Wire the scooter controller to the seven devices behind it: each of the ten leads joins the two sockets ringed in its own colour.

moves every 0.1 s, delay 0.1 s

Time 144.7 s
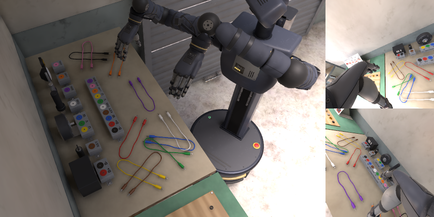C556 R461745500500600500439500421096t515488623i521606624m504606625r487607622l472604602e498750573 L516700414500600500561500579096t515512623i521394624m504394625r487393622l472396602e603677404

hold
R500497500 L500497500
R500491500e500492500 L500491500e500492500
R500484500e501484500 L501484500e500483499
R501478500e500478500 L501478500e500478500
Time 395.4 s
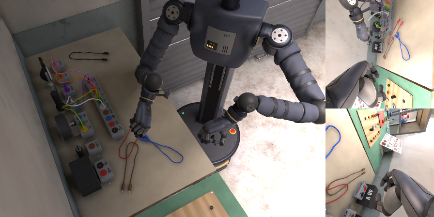C556 R467759395435574483526501404011t517528607i518566608m506544574r490540566l479539559e479770483 L546752378493582444599500487010t517471606i517435608m506456574r490460566l479461560e649731404

R493506481504523486500e491475472
R491505483502523486500e489474476
R492505484501523486500e493477478
R494506484500523486500e493477480
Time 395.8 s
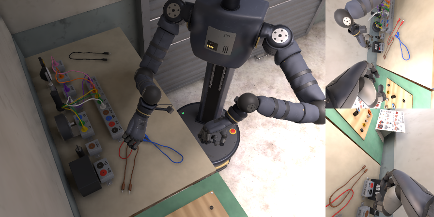C556 R465762388448585506496505400011t517528607i518566608m506544574r490540566l479539559e476762474 L546752378493582444599500487010t517471606i517435608m506456574r490460566l479461560e649731404

R494505484498523486500e491476484
R493505485497523486500e494479487
R493506487496523486500e497483488
R494507487495523487500e497485490
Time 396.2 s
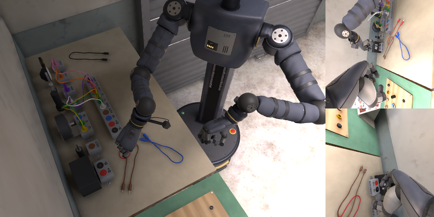C556 R463765381476595520458509409011t517528607i518566608m506544574r490540566l479539559e473750465 L546752378493582444599500487010t517471606i517435608m506456574r490460566l479461560e649731404

R494507487494523487500e499488492
R494507488492524488500e505494493
R495508488491524489500
R495509489491523490500
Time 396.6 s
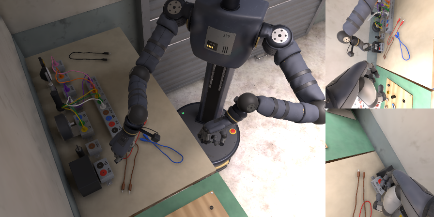C556 R461769375502599514430511429011t517528607i518566608m506544574r490540566l479539559e475746461 L546752378493582444599500487010t517471606i517435608m506456574r490460566l479461560e649731404

R495510489490523490500
R496511489489523491500
R496512490489524492500
R496514490489524493500
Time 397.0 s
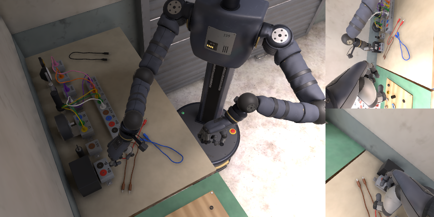C556 R460774370519598495411515456011t517528607i518566608m506544574r490540566l479539559e479748460 L546752378493582444599500487010t517471606i517435608m506456574r490460566l479461560e649731404

R497516491488523494500
R498517492487523496500
R498520494487524497500
R498521495488522497500
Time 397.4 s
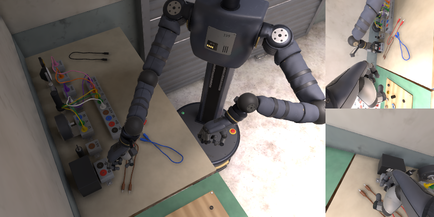C556 R458781365521593470402518488011t517528607i518566608m506544574r490540566l479539559e484753461 L546752378493582444599500487010t517471606i517435608m506456574r490460566l479461560e649731404

R499522495490518498500
R499521495494510499500
R499518495498503500500
R498510497
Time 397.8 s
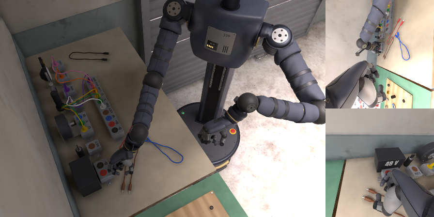C556 R458790362515588455402520506011t517528607i518566608m506544574r490540566l479539559e488756461 L546752378493582444599500487010t517471606i517435608m506456574r490460566l479461560e649731404

R499503499
hold
hold
hold
R500506497
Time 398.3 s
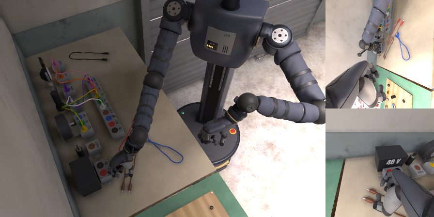C556 R457792361515588455402520507011t517528607i518566608m506544574r490540566l479539559e488756461 L546752378493582444599500487010t517471606i517435608m506456574r490460566l479461560e649731404

R499513493
R499519491500499500500
R499522491500498500500
R499521494
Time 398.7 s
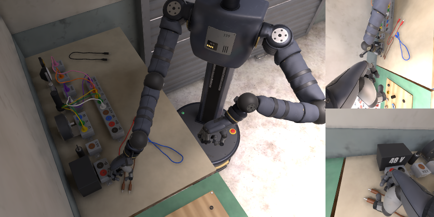C556 R457799358516588455402520505011t517528607i518566608m506544574r490540566l479539559e489753458 L546752378493582444599500487010t517471606i517435608m506456574r490460566l479461560e649731404

R499517497
R500512499e498497498
R499509501e496499500
R498506502e497500501
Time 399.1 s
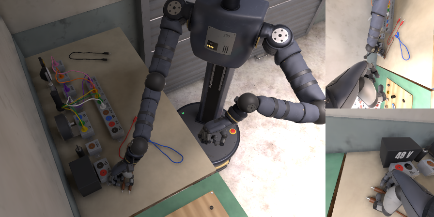C556 R457804356516588455402519504011t517528607i518566608m506543574r490540566l479539559e490751456 L546752378493582444599500487010t517471606i517435608m506456574r490460566l479461560e649731404

hold
R498504503500500499500
hold
Rt500504500i500496500
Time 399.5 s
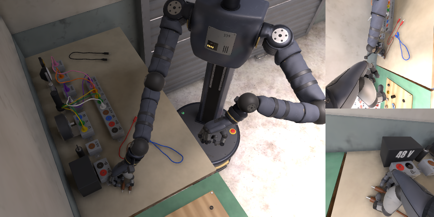C556 R458805356515588456402519504011t517528607i518566608m506543574r490540566l479539559e489750456 L546752378493582444599500487010t517471606i517435608m506456574r490460566l479461560e649731404

R498503503t500505500i500495500
R498502503i500495500
Ri501495500
R497502503t500501500i501495500
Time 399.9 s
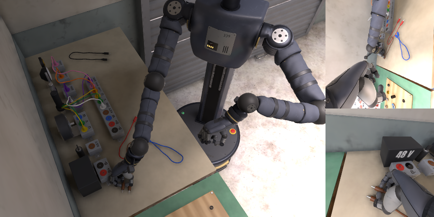C556 R458805356516588456402519504003t518533607i518560608m506543574r490540566l479539559e489750456 L546752378493583444599500487010t517471606i517435608m506456574r490460566l479461560e649731404

R497501503t500502500i501495500
Rt500503500i500495500
Rt500501499i500498499
Rt501504497i501496497m500500498r500501498l500501498
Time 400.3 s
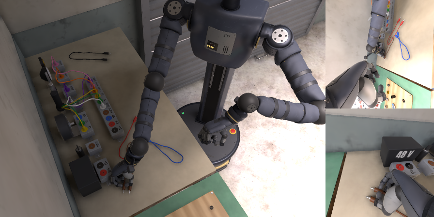C556 R458805356516588456402519504002t517533607i518557609m506543574r490540566l479539559e489750456 L546752378493582444599500487010t517471606i517435608m506456574r490460566l479461560e649731404

Rt501508495i502493495m500500497r500500497l501500497
Rm500500497r500500497l501500497
Rt500510495i501491495m500500497r500500497l501500497
Rm500500497r500500497
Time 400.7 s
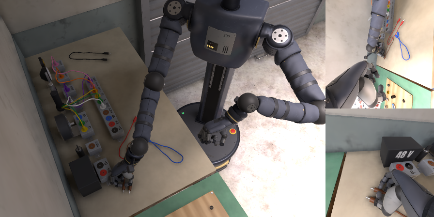C556 R457805356515588456402519504001t518534607i519557608m506543570r490540562l479539556e489750456 L546752378493582444599500487010t517471606i517435608m506456574r490460566l479461560e649731404

Rm500500497r500500497l500500498
Rm500500497r500500497l500500498
hold
Rt502510495m500500497r500501498l500501498
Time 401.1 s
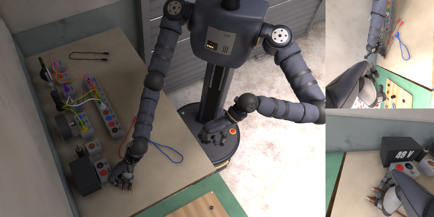C556 R457805356516588456402519504001t517534607i518557608m506543566r490540559l479539553e489750456 L546752378493582444599500487010t517471606i517435608m506456574r490460566l479461560e649731404

R500499500500500500500
R500496501
R503492503t501508496i502492496m500501499r500501498l500501499
R514491508500501505500t500505497i501494497
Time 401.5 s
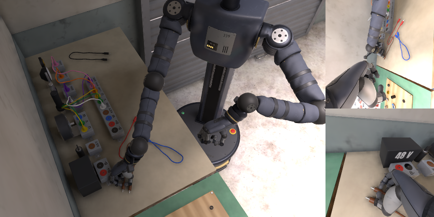C556 R457804357515588456402519504001t518534607i518557608m506543564r490541558l479540552e489750456 L546752378493582444599500487010t517471606i517435608m506456574r490460566l479461560e649731404

R526492511500501510500i501495498m500502499r499501499
R532496512500500512500i500495497m500501500r499501500
R530501511500500512500t500506497i501494497e509516511
R522508508500500507500t501507497i502493496e502508507
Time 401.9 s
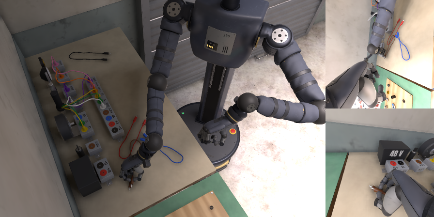C556 R468801361502590456400504505002t518534607i518557609m506545563r490542556l478541551e492759462 L546752378493582444599500487010t517471606i517435608m506456574r490460566l479461560e649731404

R513511505t500506497i501494496r500501499l500501500e501505504
R505511503t501504498i501495497r500501500e502503502
R501508501t500503498i500496498e501501500
R500505500t500501500i500499500r500499500l500499500
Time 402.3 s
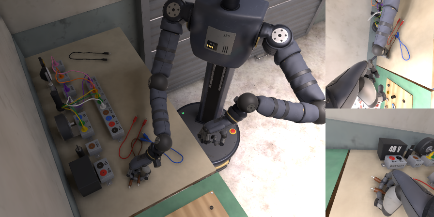C556 R473805363498590455400500505002t517533607i519557608m506545563r490543556l478542551e493762464 L546752378493582444599500487010t517471606i517435608m506456574r490460566l479461560e649731404

Rt500499500i501501500
Rt500498500i501503500
Rt500496500i500504500
Rt500495501i499505500
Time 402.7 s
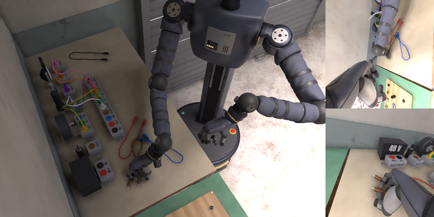C556 R473806363498590456400500505005t518532607i519558608m506545563r490542556l478541551e494762464 L546752378493582444599500487010t517471606i517435608m506456574r490460566l479461560e649731404

Rt499495501i498509500m500499505r500499502l501499504
Rt499496500m500500506r500499506l501499503
Ri499503500m500500506r500499505l500500504
Rt500499499m500500506l501499504
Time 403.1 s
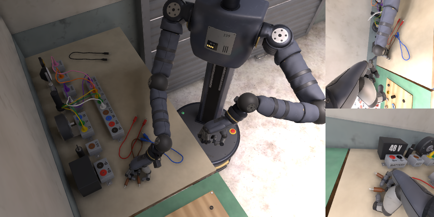C556 R473806363499590456400501505014t517526607i517567608m506544569r490541561l478540555e494762464 L546752378493582444599500487010t517471606i517435608m506456574r490460566l479461560e649731404

Rr500500502l501499504
Rt500501500r500500502l501499503
Rt500502500m500500501r500500502
Rm500500501r500500502l500500501
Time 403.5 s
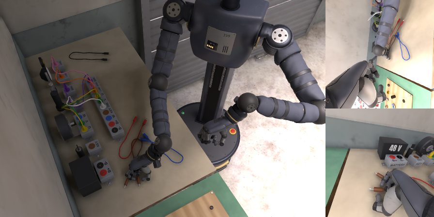C556 R473806363499590456400501505013t517527607i517566608m506544573r490540564l479539559e493762464 L546752378493582444599500487010t517471606i517435608m506456574r490460566l479461560e649731404

Rr500500502
Rr500500502
R500498501
R500491503
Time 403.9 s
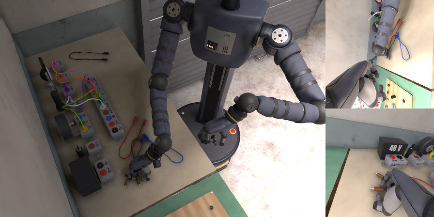C556 R473806363498590456400501505012t517528606i517566608m506544574r490540566l478539559e493762464 L546752378493582444599500487010t517471606i517435608m506456574r490460566l479461560e649731404

R500484506
R500481507
R500481507
R501481507
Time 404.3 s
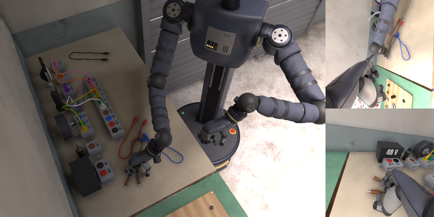C556 R473799366498590456400501505012t517528606i517566608m506544574r490540566l478539559e492763466 L546752378493582444599500487010t517471606i517435608m506456574r490460566l479461560e649731404

R501482506
R500489504
hold
R500500500
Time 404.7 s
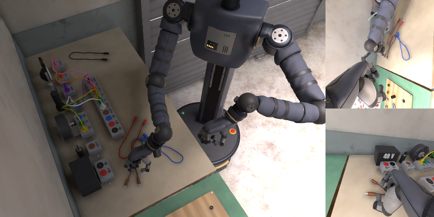C556 R473793368499590456400501505012t517528606i517566608m506544574r490540566l478539559e490764467 L546752378493582444599500487010t517471606i517435608m506456574r490460566l479461560e649731404

hold
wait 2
R499504498500496500500
R499509495500492500500
R498514494500488500500
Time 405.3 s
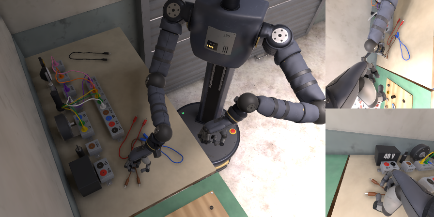C556 R473794367500590456400501500012t517528606i517566608m506544574r490540566l478539559e489764468 L546752378493582444599500487010t517471606i517435608m506456574r490460566l479461560e649731404

R497516493500484500500
R497516493500484501500
R498515495500486500500
R499515498500491500500
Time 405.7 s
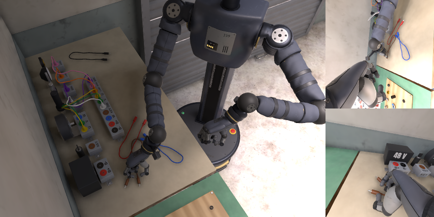C556 R472800364508590457402500481012t517528606i517566608m506544574r490540566l478539559e486765470 L546752378493582444599500487010t517471606i517435608m506456574r490460566l479461560e649731404

R500514499
R500510499
R500506500500500500500
R500503500
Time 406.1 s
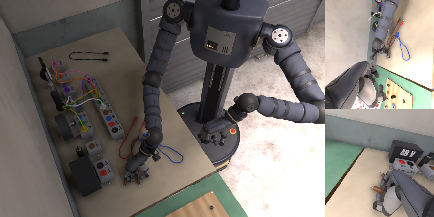C556 R472806363512590458404500473012t517528606i517566608m506544574r490540566l478539559e486766472 L546752378493582444599500487010t517471606i517435608m506456574r490460566l479461560e649731404

hold
Ri500499500
hold
Rt500504501i500496500
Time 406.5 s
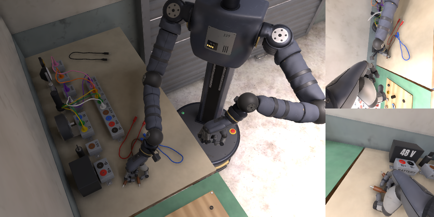C556 R472806363512590458404500473011t517528606i518566608m506544574r490540566l478539559e486766472 L546752378493582444599500487010t517471606i517435608m506456574r490460566l479461560e649731404

Ri500495500
R499501500t500504500i500495500
Rt500503500i501495500
Ri501495500
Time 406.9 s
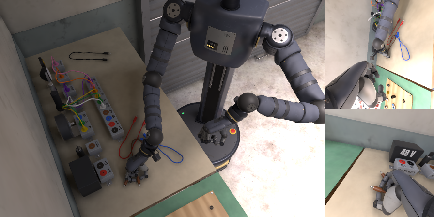C556 R472806363512590458404500473006t518532607i518561608m506544574r490540566l478539559e486766472 L546752378493582444599500487010t517471606i517435608m506456574r490460566l479461560e649731404

Rt500502500i501495500
R500501501t500500499i500498499
Rt500504498i501495497m500500498r500500498l501500499
Rt500508496i501492495m500500497r500500497l501500497
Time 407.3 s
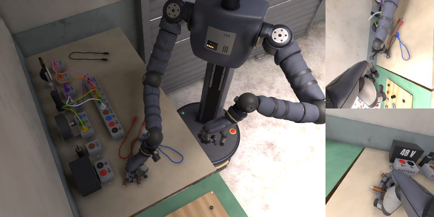C556 R472806363512590458404500473003t518533606i519557608m506544574r490540566l478539559e486766472 L546752378493582444599500487010t517471606i517435608m506456574r490460566l479461560e649731404

R500500500m500500497
Rt500504498i501495498m500500497r500500497l501500497
Rt500503499i501496499m500500497r500500497
Rm500500497l500500498
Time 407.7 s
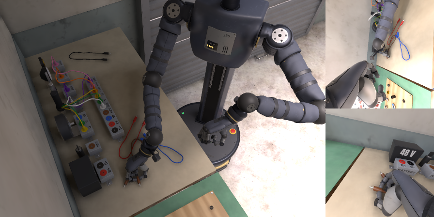C556 R472806363512590458404500473001t518534606i519557608m506544570r490540562l479539556e486766472 L546752378493582444599500487010t517471606i517435608m506456574r490460566l479461560e649731404

Rm500500497r500500497l500500498
Rm500500497l500501498
hold
Rm500501498r500501498l500501499
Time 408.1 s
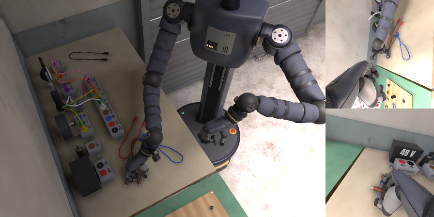C556 R472806363512590458404500473002t518534606i519557608m507544566r490540559l479540553e486766472 L546752378493582444599500487010t517471606i517435608m506456574r490460566l479461560e649731404

hold
R500500500t500505498i500494497r500501499l500501499 Lt500504500i500497500
R500497500t501508497i501492496r500502499 L500500501
R500492500t501509496i502491495m500500499 L499501502
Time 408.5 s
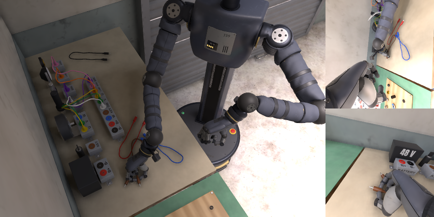C556 R472806363512590458404500473002t517534606i518557608m506545565r490541558l478541552e486766472 L546752378493582444599500487013t517473606i517433608m506456574r490460566l479461560e649731404

R500481500r499501499l500501499 L499502504
R500471501500499500500m500500499r499501499 L498503506
R500458503500496500500m500500499 L498503507501500500500
R500448505500492501500 L498504508
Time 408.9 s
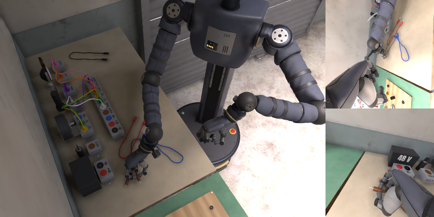C556 R472796364513590458404500471001t517534606i520556608m507545564r490543557l478542551e485765471 L545753380493583444599500487016t517475606i517432608m506456574r490460566l479461560e649732404

R500442508499487502500t501510495i501490495r500500499e476490504 L497504509501500500500
R500440511499483503500t501512494i501489494 L497504509
R500440513500480503500t502513493i502487493 L497504509501500500500
R501440513499478503500t502515491i502486491 L497504508
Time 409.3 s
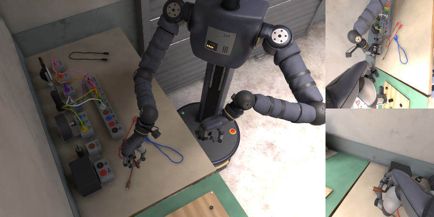C556 R472770368518590460412496452001t517534606i519556608m507545563r490543556l478542551e475761473 L544755384493583445599500487016t517475606i517432608m506456574r490460566l479461560e648733404

R501441514498477504500t503517490i504485490 L498504508501500500500
R501441515498476504500t503519489i504483489e474476502 L498504509
R501440515498475503500e475472500 L497504509501501500500
R501440515497474502500e479471498 L497504508
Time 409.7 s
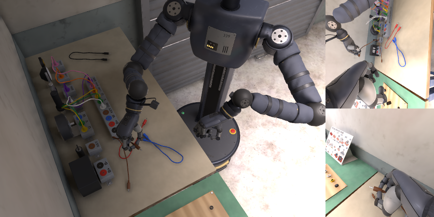C556 R473741375527590467439489421001t517534606i519556608m507545563r490543556l478542551e462749474 L542757388493584447599500486016t517475606i517432608m506456574r490460566l479461560e646735404

R501441515497474502500 L498504508502500499500
R502441515497473503500 L498504508
R503441516496473502500t502517490i503485490 L497504508501500500500
R504443518496473501500t502512493i503489493m500501499l500500499 L497505509501500500500
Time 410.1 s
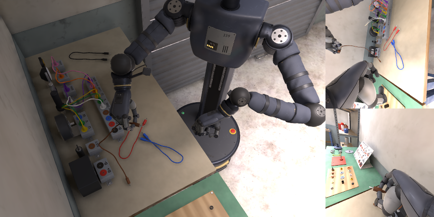C556 R475714382535590475476482404001t517534606i519556608m507545563r490543556l478542551e455735471 L541759391493585449599500486016t517475606i517432608m506456574r490460566l479461560e645736404

R510446523495473501500t502509495i502491495 L498504509501500500500
R516451530495474501500i502492496 L498504508501500500500
R523461537496475500500t501510495i502491495 L498504508502500500500
R529472542496475500500t501512494i502489494m500499500l501500501e496490501 L498504509
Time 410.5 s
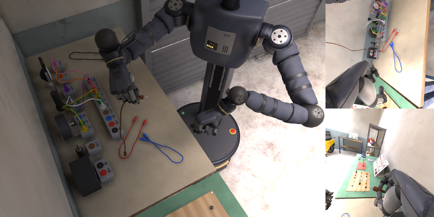C556 R480694394542589482511476404002t518534606i520556608m507546562r490543556l478542550e454725468 L540761395493586450599500486016t517475606i517432608m506456574r490460566l479461560e644738404

R534485544496476500500t501513493i501487492e493497507 L497504509501501500500
R536495546497477499500t502515491i500486491e489502514 L497504508
R538502547497478498500t504517490i497487491e493509512 L497504508501500500500
R539507547497480498500t505519489i501484489 L498504509502500500500
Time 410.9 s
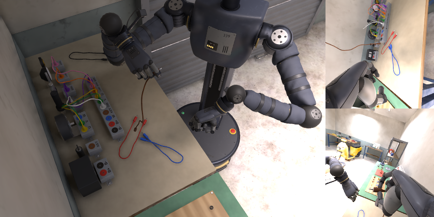C556 R497689417546588494548469418001t516534606i519555608m507545562r490543556l478542551e450725473 L539763399493587452599500486016t517475606i517432608m506456574r490460566l479461560e642740404

R539511545498482498500 L498504509
R539515542499484498500 L498504508501500500500
R532523531500489498500 L497504508501500500500
R522530516501494499500 L497504508501500499500
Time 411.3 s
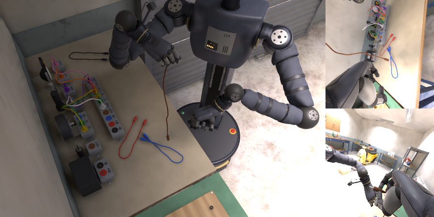C556 R513695435549587501564465432001t517534606i519555608m507545562r490543556l478542551e452734474 L538765403493588454599500485016t517475606i517432608m506456574r490460566l479461560e640742404

R508530496 L497504508501500499500
R497527479t503517490i503485490 L497504508501500500500
R493523471t503515491i503487491 L497504508
R492519468t502511495i502491495m500501500r500501499l500500499 L498505508501501500500
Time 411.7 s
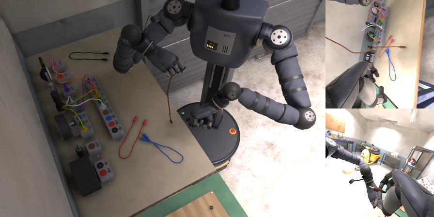C556 R513707428549587504566466433001t517534606i519555608m507545562r490543556l478542551e455743477 L536767407493589455599500485016t517475606i517432608m506456574r490460566l479461560e638744405

R491516467t501509496i501492496 L498505509
R491514467t502511494i502490494 L497504509501500500500
R491513467499500500500t502513493i502489493l500500501 L497503508
R490512467t503515492i502487492m500499500 L498503507501500500500
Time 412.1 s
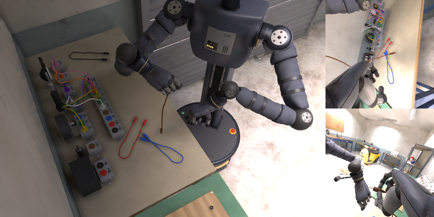C556 R509714413549587504566465433001t517534607i521555608m507546562r490544555l478542550e458743473 L535769410493589456599500485016t517475606i517432608m506456574r490460566l479461560e636745405

R491511469t503516490i501486490 L499503506
R493509474t503518489i504484489r500499500 L499503505
R495506482t503519489 L499502504
R497504489t502517490i503485490l501500500 L499501503501500500500
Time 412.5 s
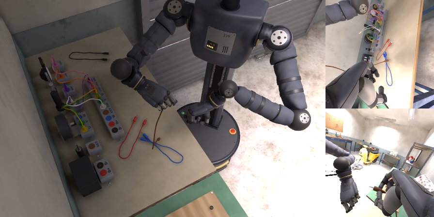C556 R506718402549587504566465433001t517534606i519555608m507545562r490543555l477542551e460742470 L535770412493590456599500485016t517475606i517432608m506456574r490460566l479461560e635747406

Rt502515492i503486492
Rt501510495i502490495m500501500r500501499
Rt501508496i501492496r500501500
R500500500
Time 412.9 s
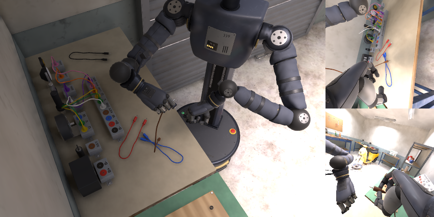C556 R506719401549587503566465433001t517534606i519556608m507545562r490543555l478542551e461741469 L535770413493590457599500485016t517475606i517432608m506456574r490460566l479461560e635747406

Ri501492495
hold
hold
L499500500
L492501501
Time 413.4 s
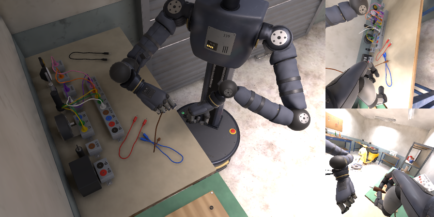C556 R506719400549587503566465433002t517534606i519556608m507546562r490544556l478542551e461741469 L535770413493590457599500485016t517475606i517432608m506456574r490460566l479461560e635747406

L483503503499501500500
L469506505499502500500
L457507507499503500500
L448509509499504500500
